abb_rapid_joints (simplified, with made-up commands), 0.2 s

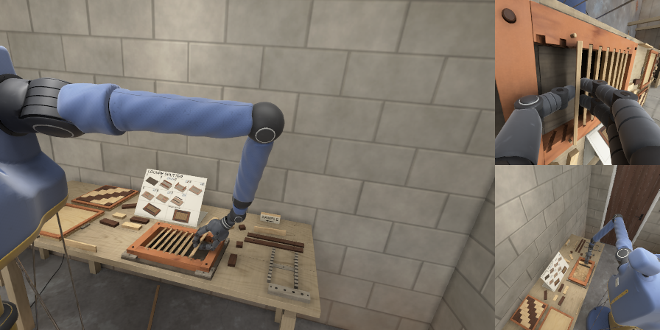R joints 57 99 -115 103 -19 33 24, 329 -625 71, 20 63 -75, 28 69 66, 1, tips 0 -13 176, 15 11 178, -15 11 178. Torso joints 923. Base. Camera -637 -641 790, 94 -18 -29, -16 -98 9
MoveAbsJ [57.3,98.5,-114.5,102.7,-19.3,33.2,24.2], v10, fine, tool0;
g_MoveTo 1.4;
Set_thumb [0.0,-12.8,176.0];
Set_index [15.2,10.7,178.0];
Set_middle [-15.2,11.3,177.7];
Set_torso [922.8];
Set_base [0.0,0.0,0.0];

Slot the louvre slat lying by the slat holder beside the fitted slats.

MoveAbsJ [57.2,98.6,-115.5,103.4,-16.7,31.9,25.0], v30, fine, tool0;
g_MoveTo 0.0;
Set_thumb [0.0,3.8,167.9];
Set_index [15.2,-2.7,172.3];
Set_middle [-15.2,-0.6,172.4];
